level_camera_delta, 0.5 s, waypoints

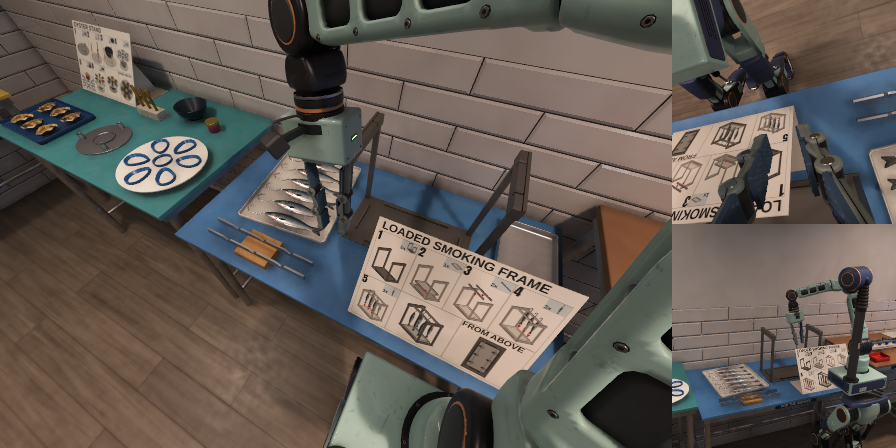R -6 356 283, 8 97 -23, -88 18 44, 28. Base. Head 27 53. Camera 731, 0 79 61, 100 0 0

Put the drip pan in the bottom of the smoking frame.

R691485544497501501500 B500500500
